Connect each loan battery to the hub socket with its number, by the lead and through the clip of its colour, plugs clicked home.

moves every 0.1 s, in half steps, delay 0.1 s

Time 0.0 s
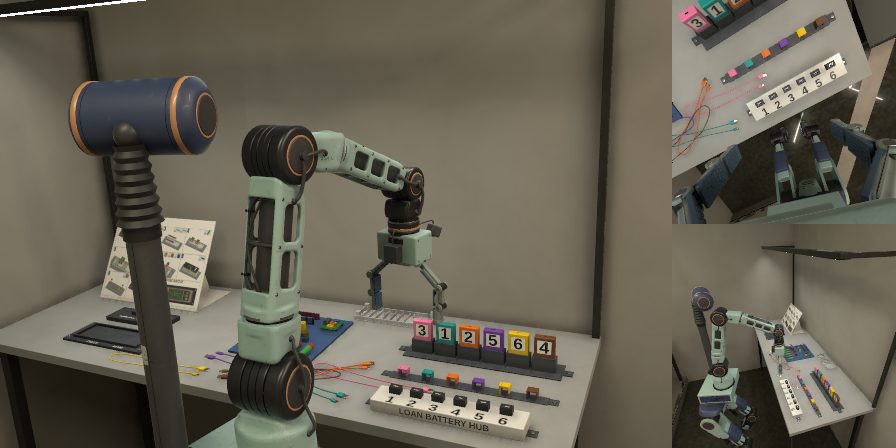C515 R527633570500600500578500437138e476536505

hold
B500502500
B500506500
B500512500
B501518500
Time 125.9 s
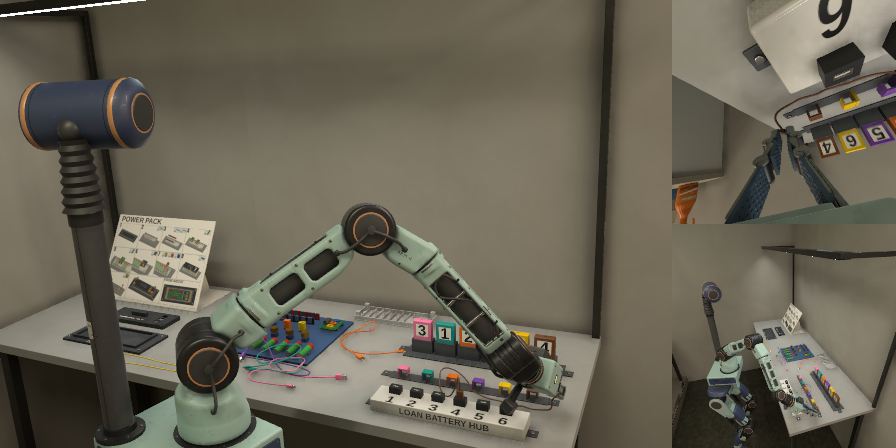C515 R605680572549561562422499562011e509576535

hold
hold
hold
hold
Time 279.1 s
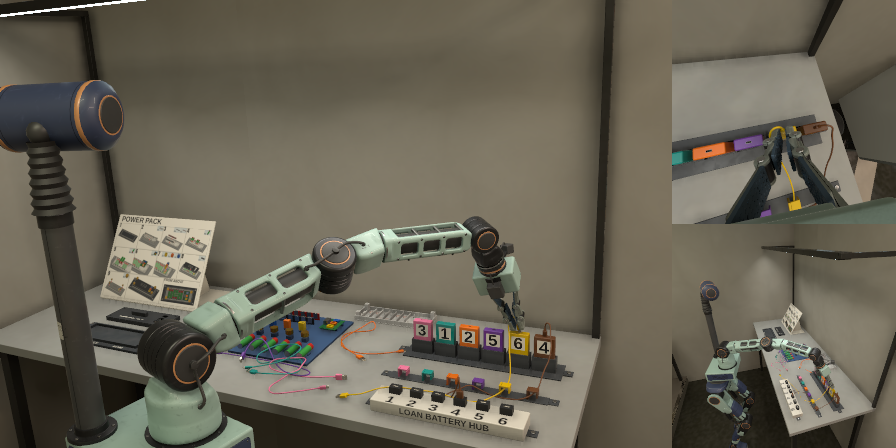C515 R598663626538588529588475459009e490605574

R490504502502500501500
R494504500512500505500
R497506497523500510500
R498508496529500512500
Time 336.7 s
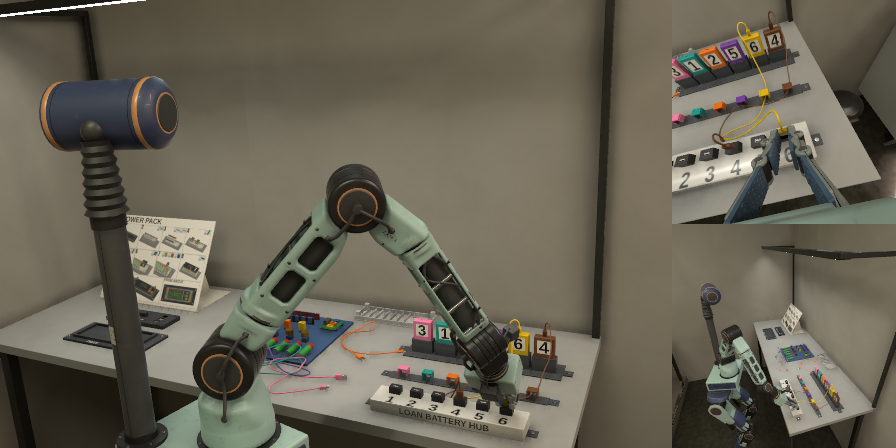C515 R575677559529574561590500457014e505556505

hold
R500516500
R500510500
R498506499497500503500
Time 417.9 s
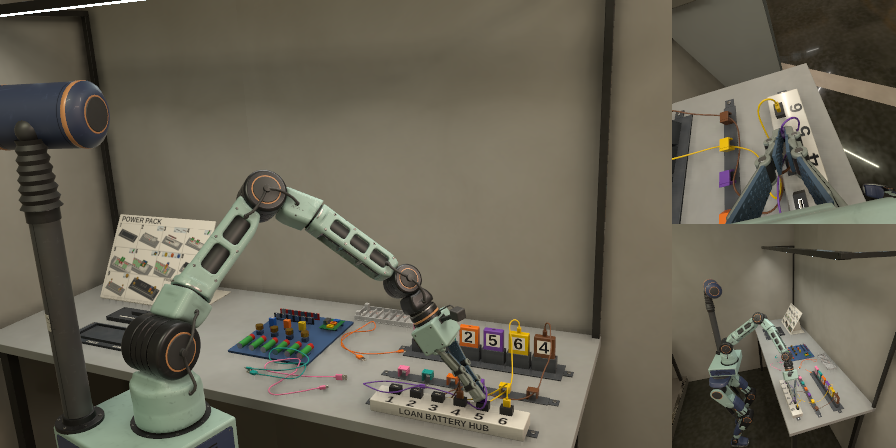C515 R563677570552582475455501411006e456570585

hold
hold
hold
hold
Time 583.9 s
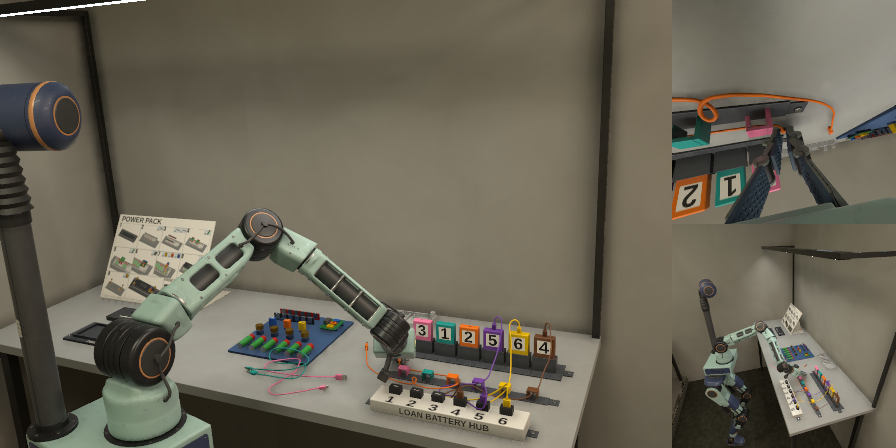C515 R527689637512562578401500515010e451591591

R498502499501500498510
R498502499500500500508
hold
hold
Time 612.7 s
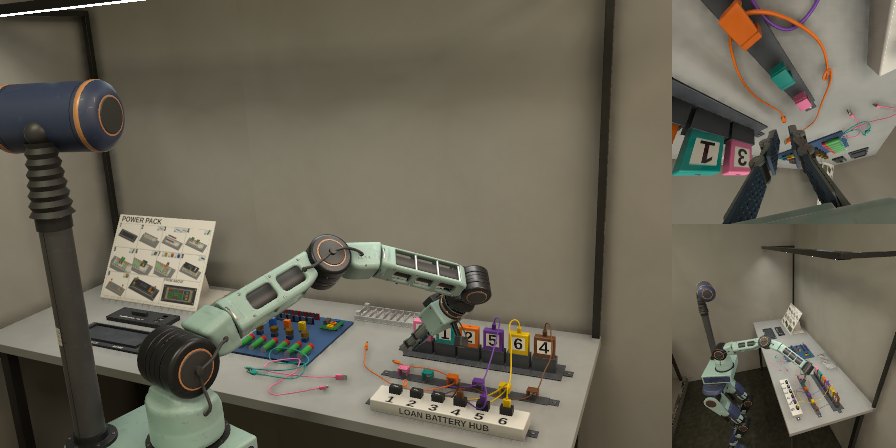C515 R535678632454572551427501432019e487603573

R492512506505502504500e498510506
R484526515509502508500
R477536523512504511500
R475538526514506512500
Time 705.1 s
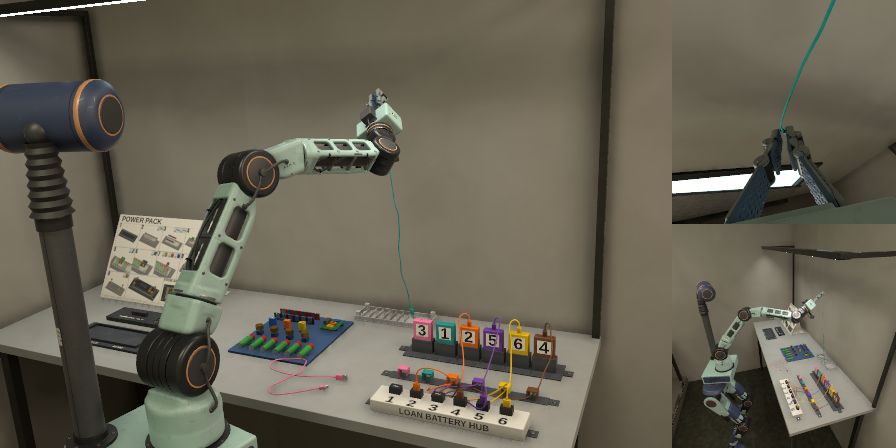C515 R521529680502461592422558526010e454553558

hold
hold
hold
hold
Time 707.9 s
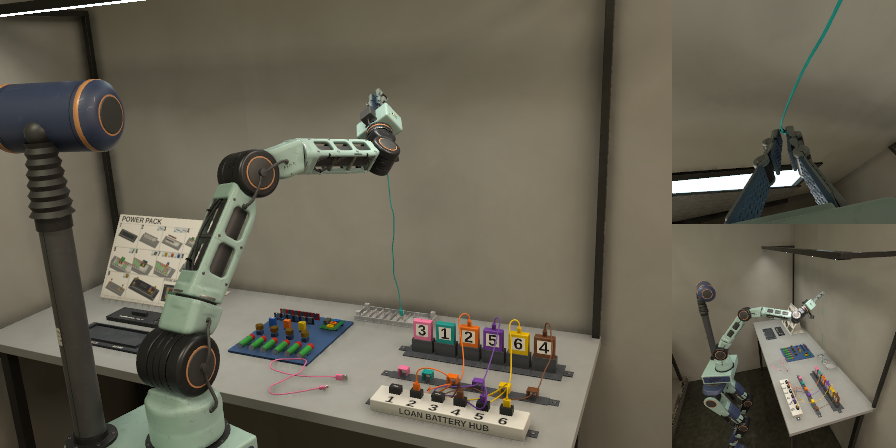C515 R521529680502461592422558526010e454553558

hold
hold
hold
hold
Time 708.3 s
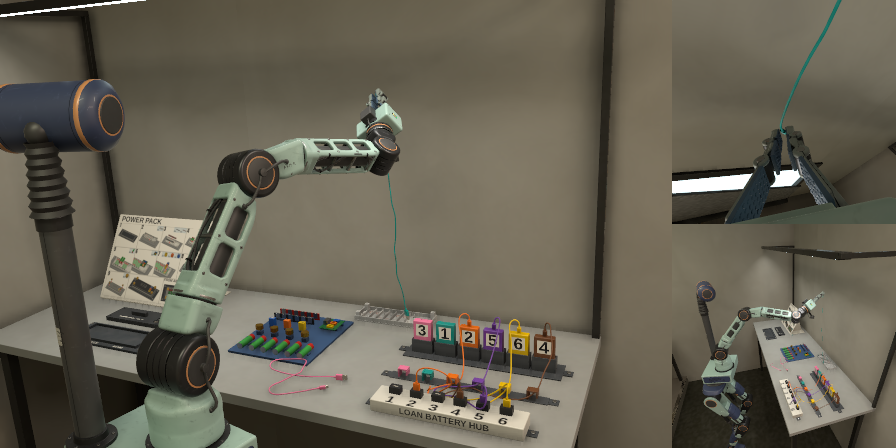C515 R521529680502461592422558526010e454553558

hold
hold
hold
hold
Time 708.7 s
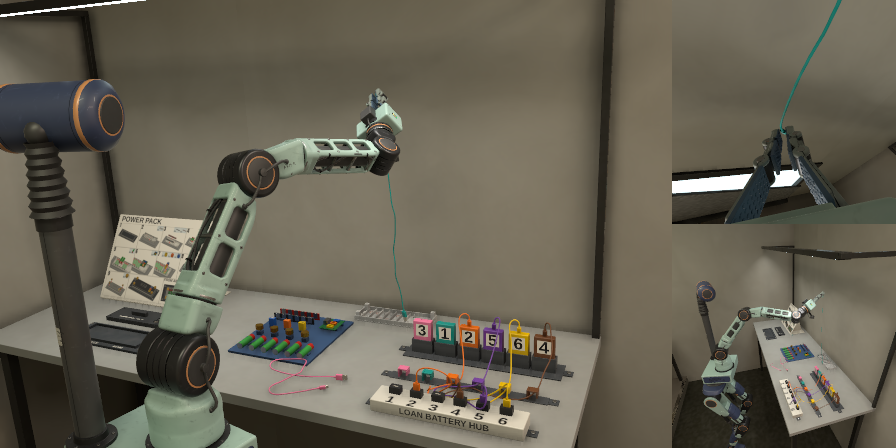C515 R521529680502461592422558526010e454553558

hold
hold
hold
hold
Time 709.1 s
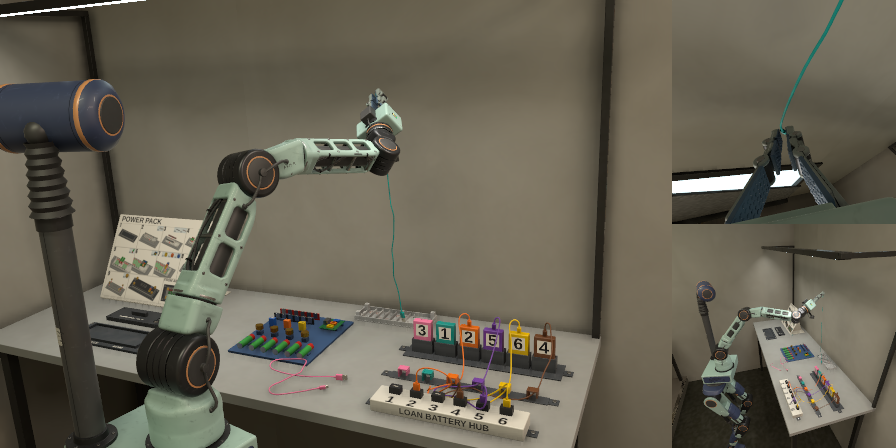C515 R521529680502461592422558526010e454553558

hold
hold
hold
hold
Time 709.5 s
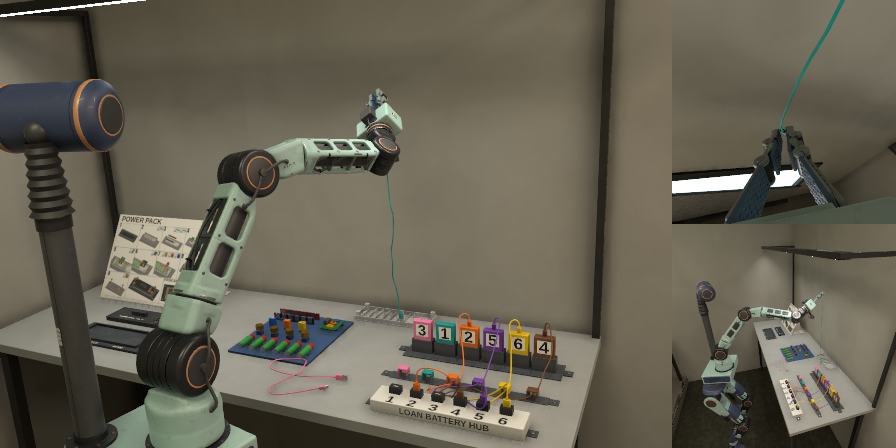C515 R521529680502461592422558526010e454553558

hold
hold
hold
hold
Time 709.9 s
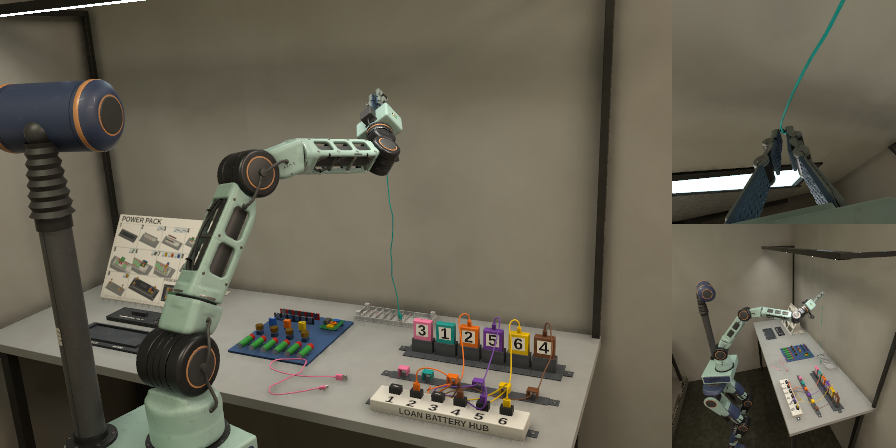C515 R521529680502461592422558526010e454553558

hold
hold
hold
hold
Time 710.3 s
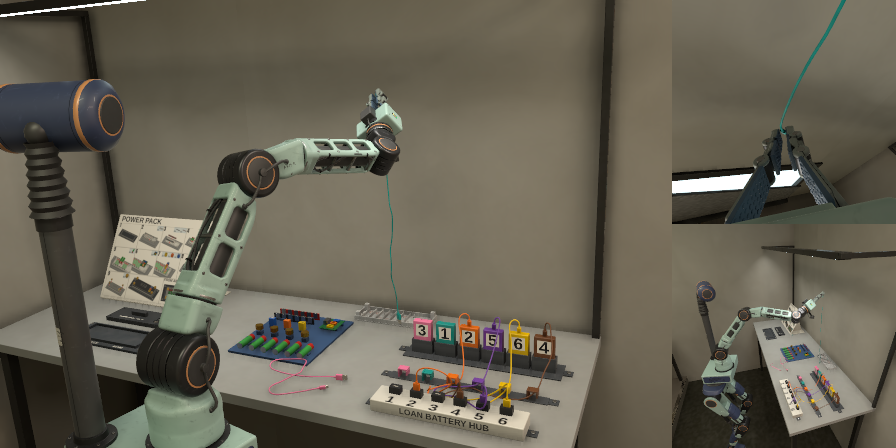C515 R521529680502461592422558526010e454553558

hold
hold
hold
hold
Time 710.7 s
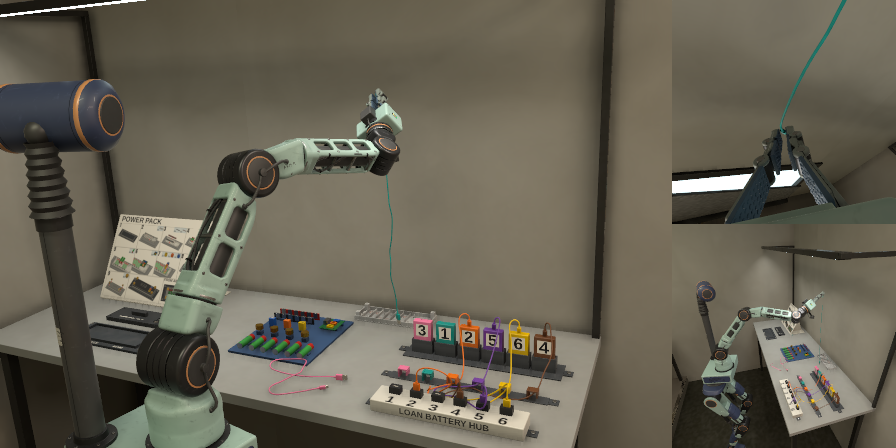C515 R521529680502461592422558526010e454553558

hold
hold
hold
hold
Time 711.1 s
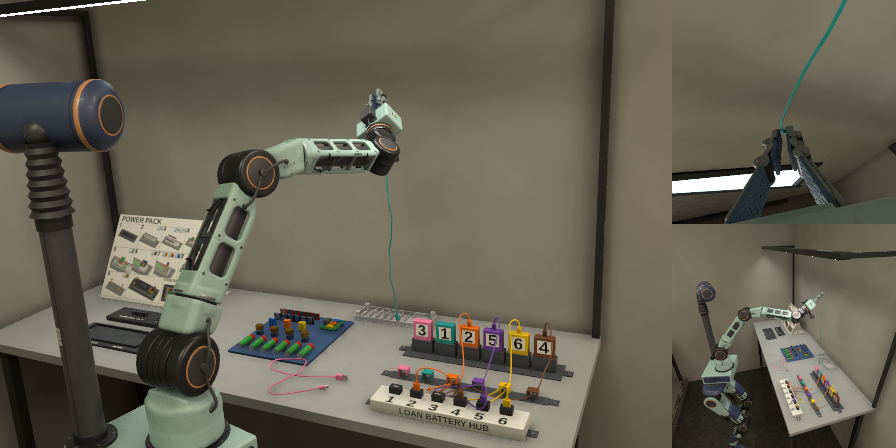C515 R521529680502461592422558526010e454553558

hold
hold
hold
hold
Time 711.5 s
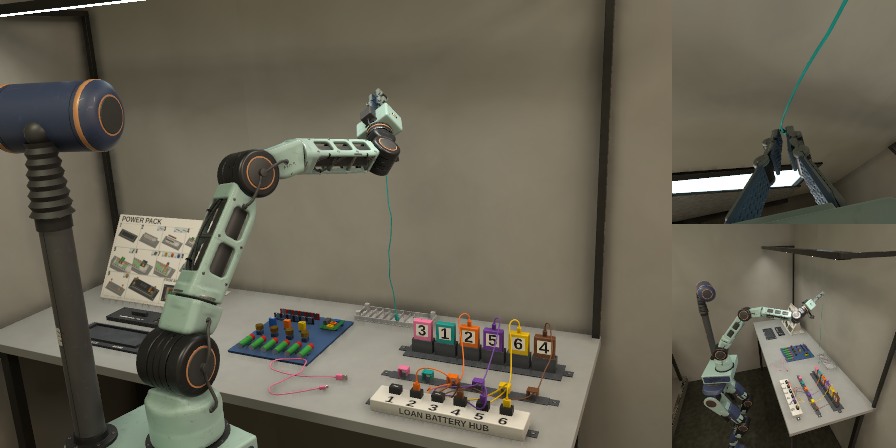C515 R521529680502461592422558526010e454553558

hold
hold
hold
hold
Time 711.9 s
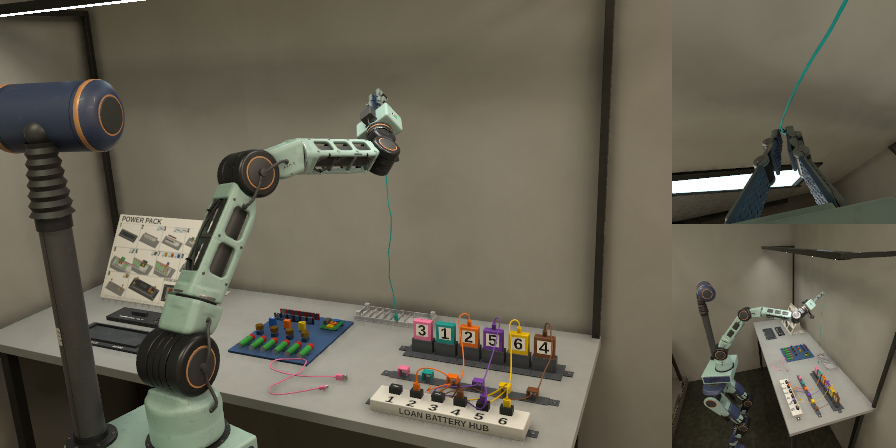C515 R521529680502461592422558526010e454553558

hold
hold
hold
hold
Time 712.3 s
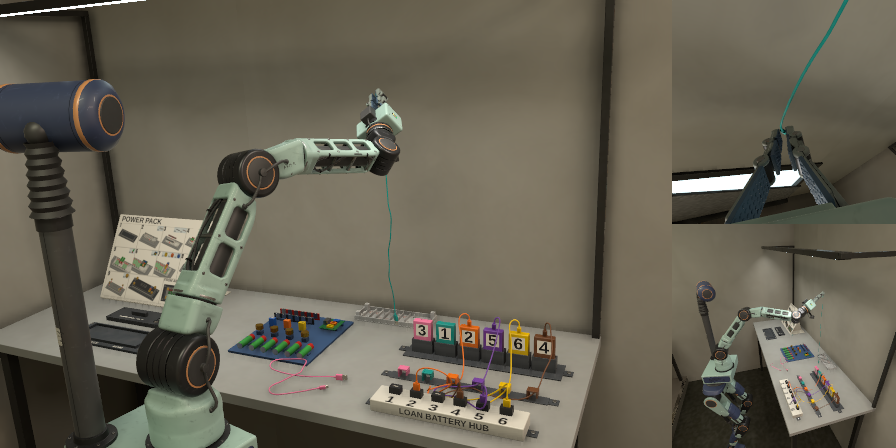C515 R521529680502461592422558526010e454553558

hold
hold
hold
hold
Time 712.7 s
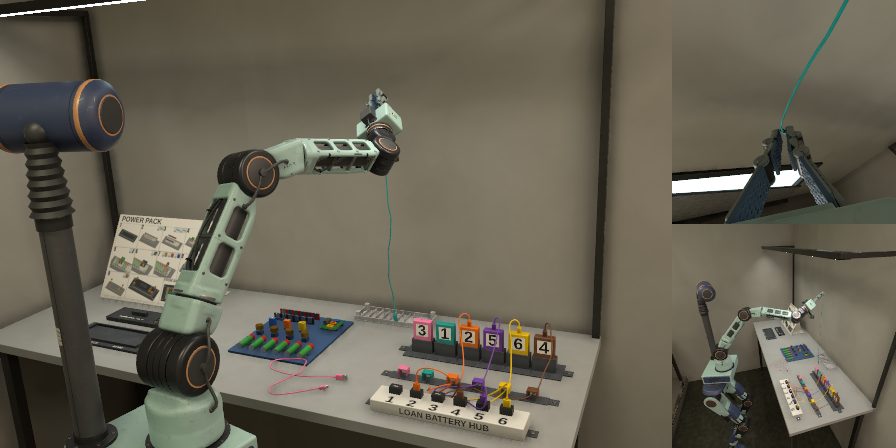C515 R521529680502461592422558526010e454553558

hold
hold
hold
hold
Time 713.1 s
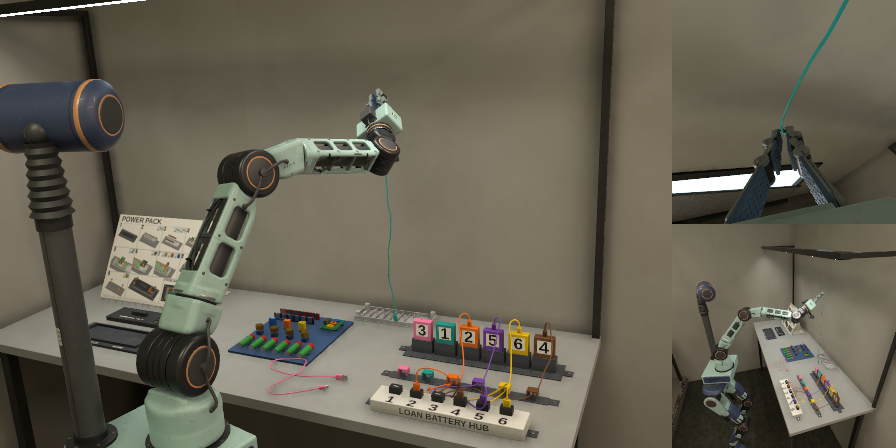C515 R521529680502461592422558526010e454553558

hold
hold
hold
hold
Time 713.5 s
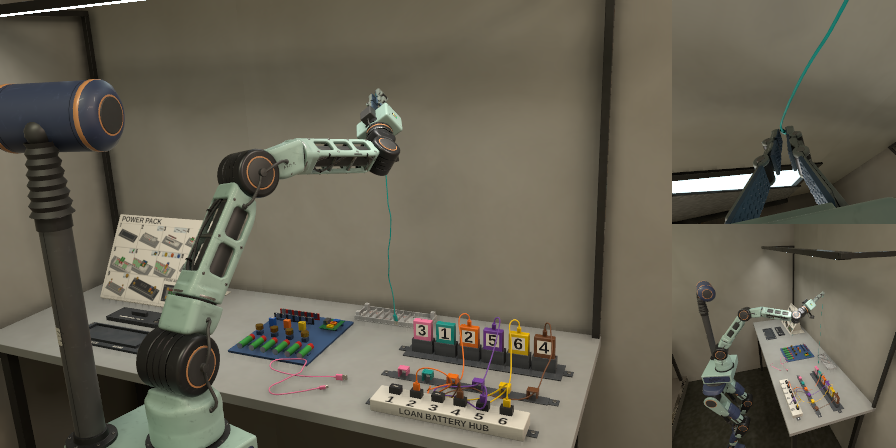C515 R521529680502461592422558526010e454553558

hold
hold
hold
hold
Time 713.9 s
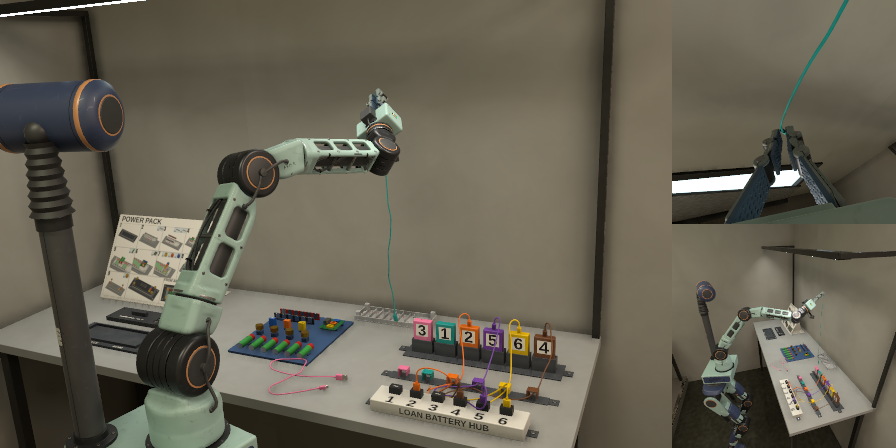C515 R521529680502461592422558526010e454553558

hold
hold
hold
hold
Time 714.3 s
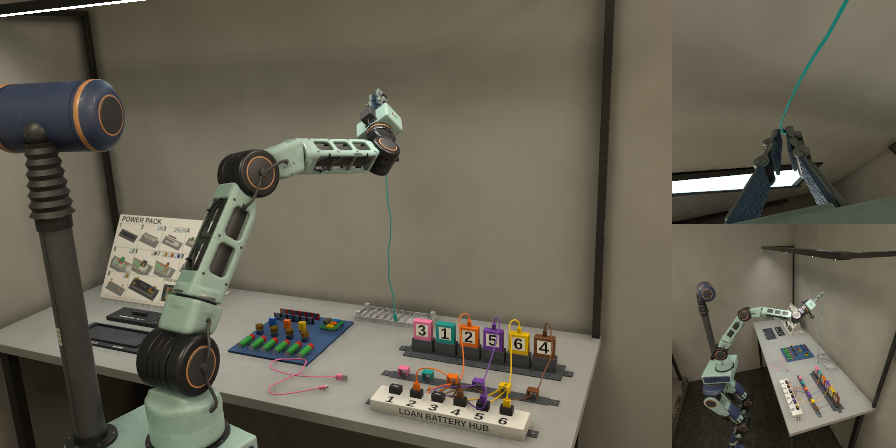C515 R521529680502461592422558526010e454553558

hold
hold
R493512499497498500500
R483526495495496503500
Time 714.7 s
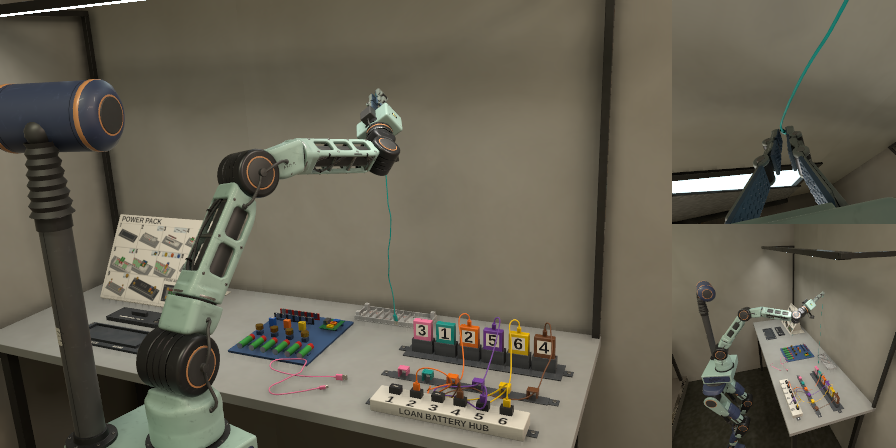C515 R521529680502461592422558526010e454552557

R470546489490492505500
R458564484486490507500
R449578476485486508500e476480479
R443586468482484511500e476480476
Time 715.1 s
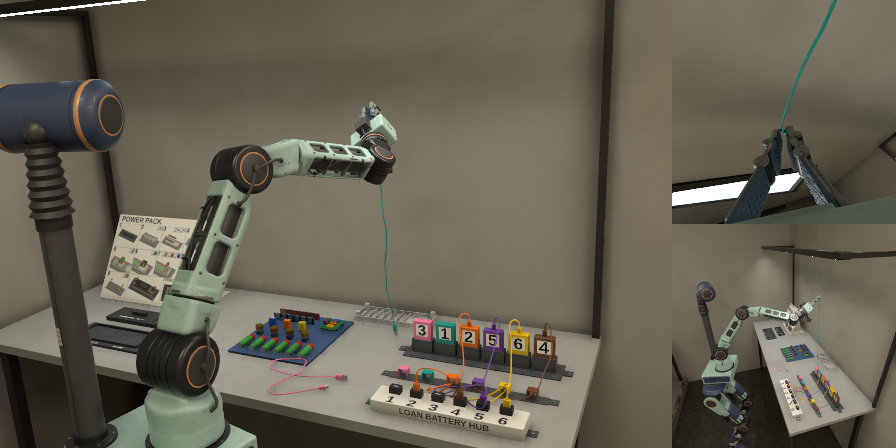C515 R513541677498468595419556517010e449548553

R441586459480482514500e478478467
R437586447480480517500e481476464
R442588439480480517500
R450592435480482517500
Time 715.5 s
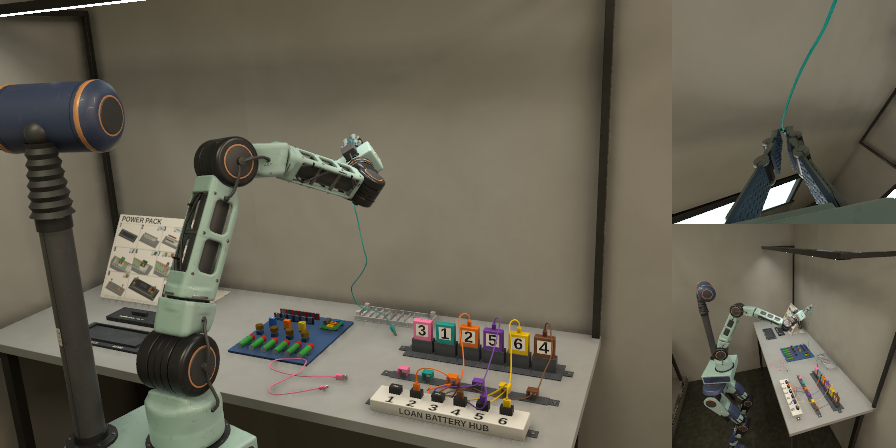C515 R500560667488481597412547499010e445543545

R464594429478484516500
R475596422478488516500
R487598417479494518500
R500598418479500521500
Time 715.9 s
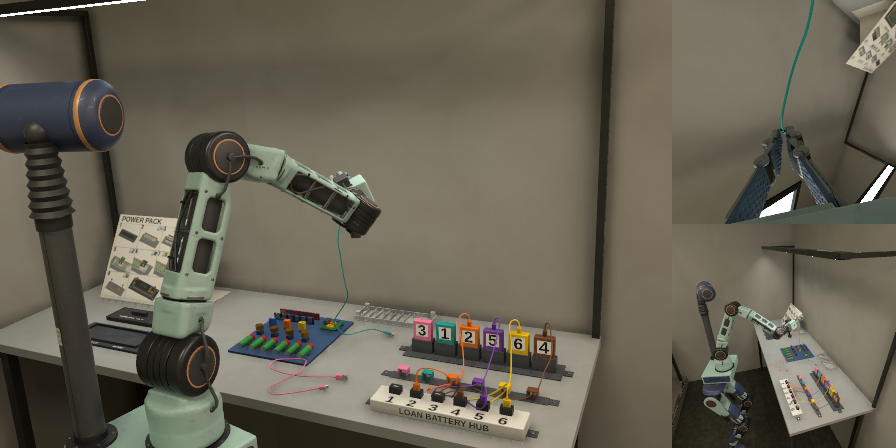C515 R493581651481494598407534485010e444541539

R516600418478508526500
R527598420478514526500
R539600419476520527500
R546604423473524527500
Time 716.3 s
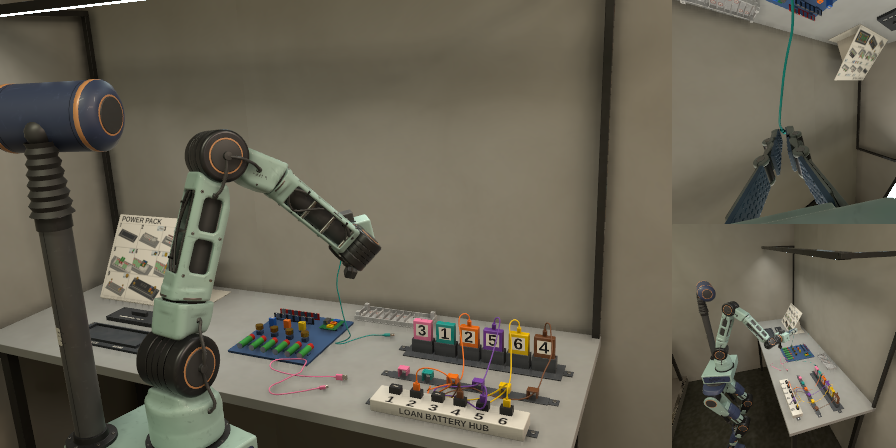C515 R496602633489506599402514488010e445540536

R551604433473526524500
R556600442476528521500e517510517
R560602449477528520500
R564600455477528517500
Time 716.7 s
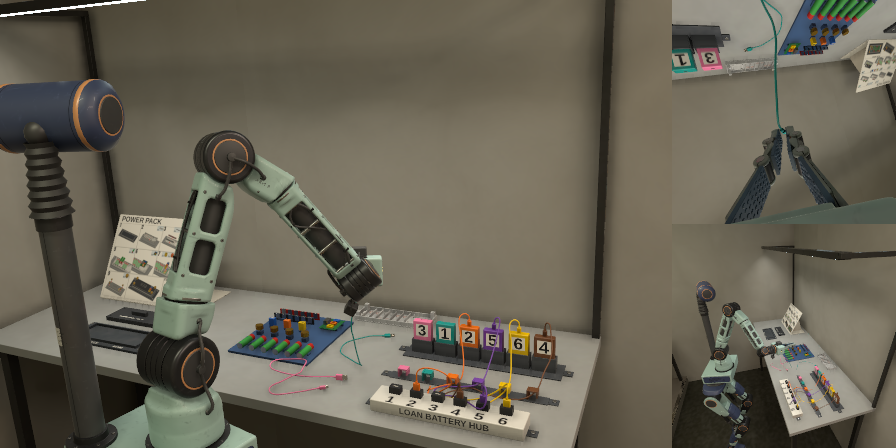C515 R508625619506523597400495508010e450542539

R565598456477528514500
R565592462478528513500
R567588466479528511500
R569586467479528508500
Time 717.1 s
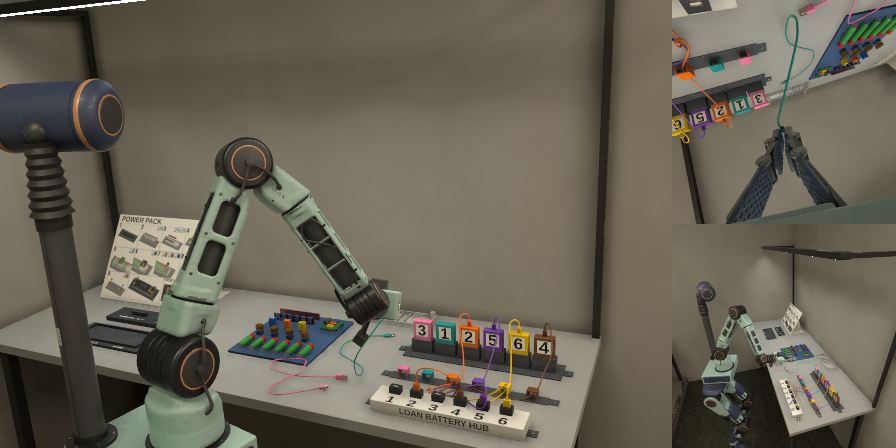C515 R523646610522540589405486529005e458548546

R569584470480526504500
R563578473480524501500
R559572478480522498500e518536543
R553566480483522495500e513536546
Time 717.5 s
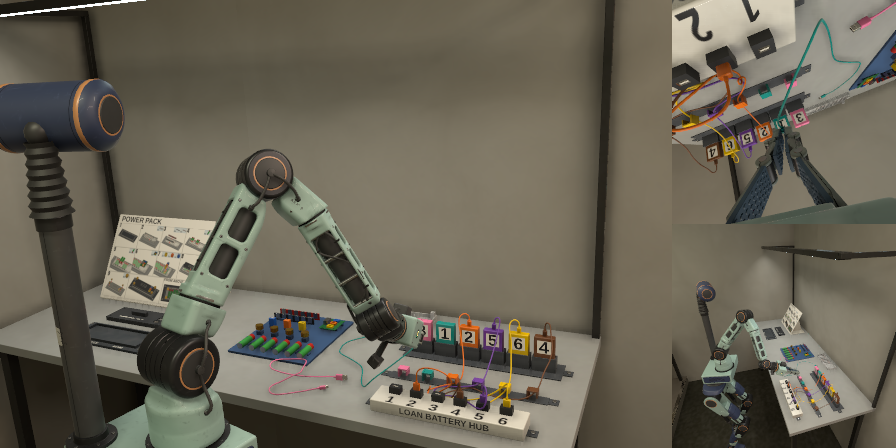C515 R537664604536553577413489548005e464556554

R550562483484520494500e511536542
R544554486486516495500e511534536
R532540491489512498500
R518524495493508496500
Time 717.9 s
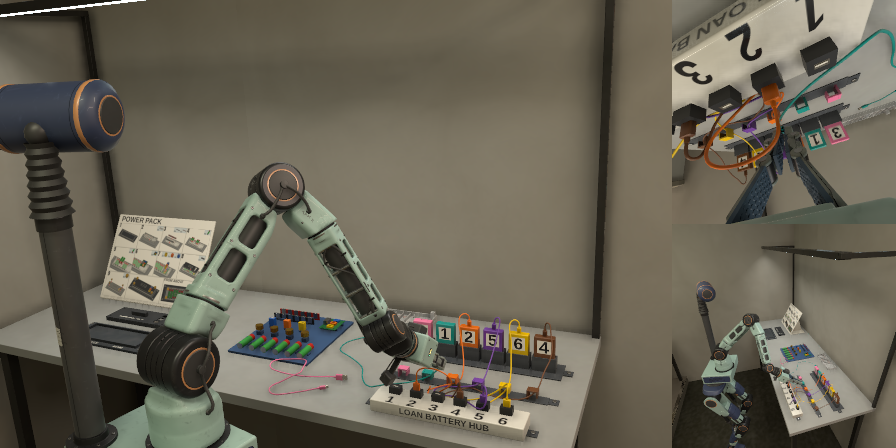C515 R548677600547560565420497560005e467563562

R508512497
hold
hold
hold
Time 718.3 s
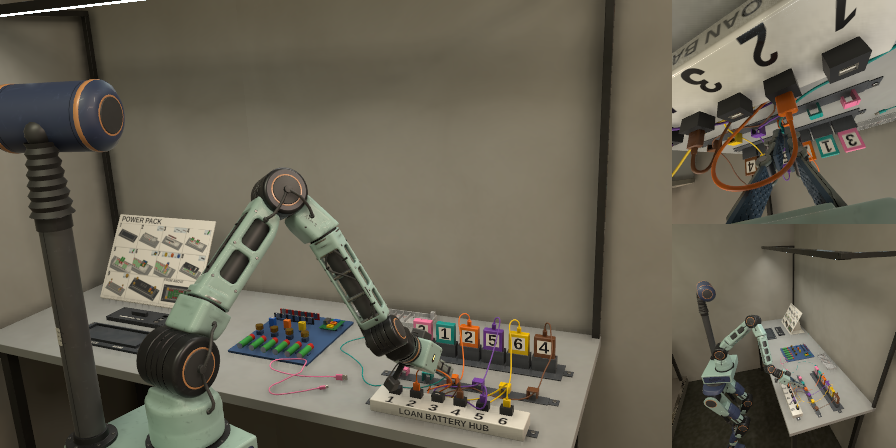C515 R550680600549561562421500562005e467564563

hold
hold
hold
hold
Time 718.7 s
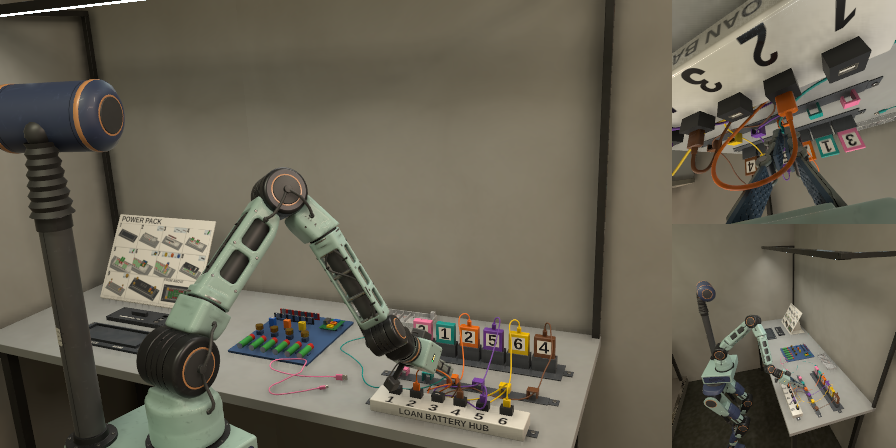C515 R550679600549561562421500562005e467564563

hold
hold
hold
hold
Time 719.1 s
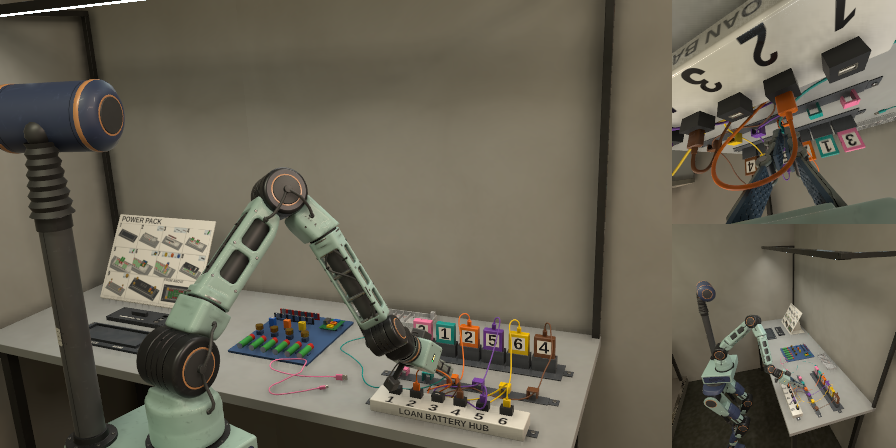C515 R550679600549561562421500562005e467564563

hold
hold
hold
hold
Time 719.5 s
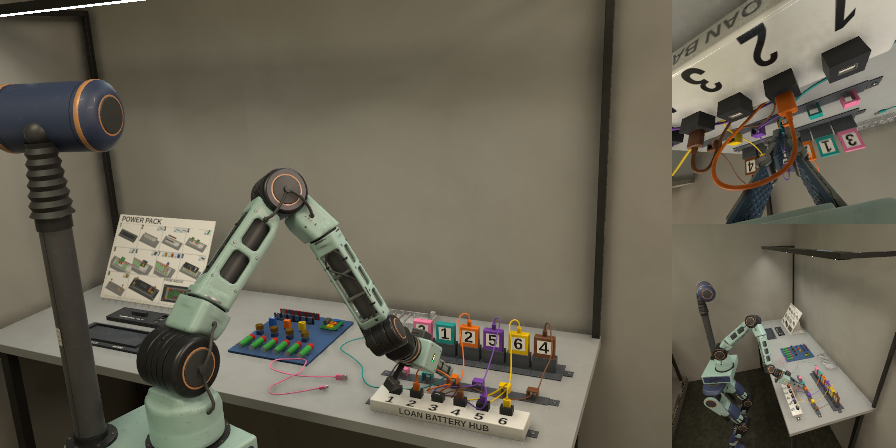C515 R550679600549561562421500562005e467564563

hold
hold
hold
R500500503
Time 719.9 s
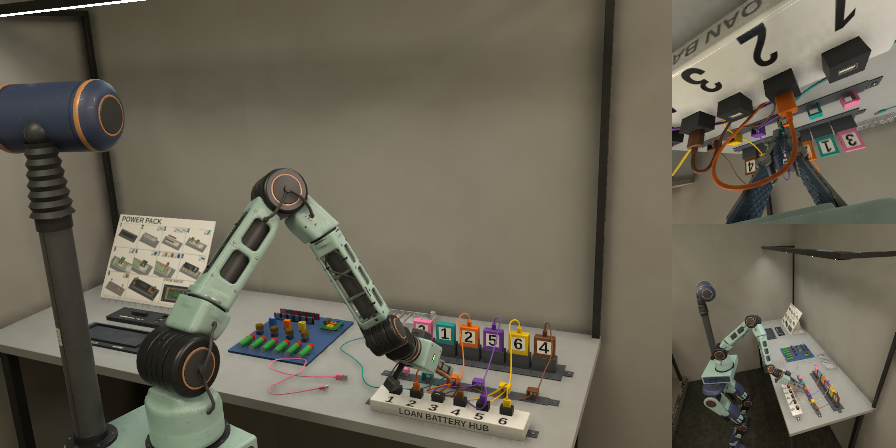C515 R550679600549561562421500562005e467564563

R502498513502494501500
R502498525503486500500
R504500541504478498500
R502504552504474498500
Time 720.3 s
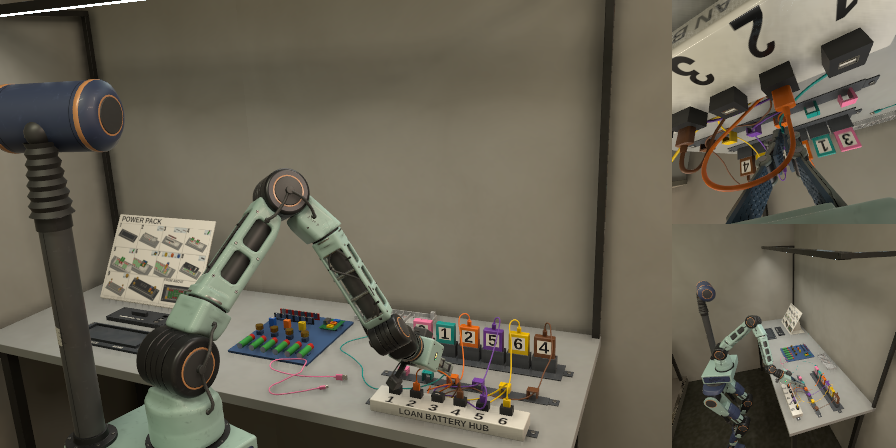C515 R550679604544560567417499556005e470566563

R502504547501476498500
R501504535501480498500
R504514532500482500500
R507528535500482500500
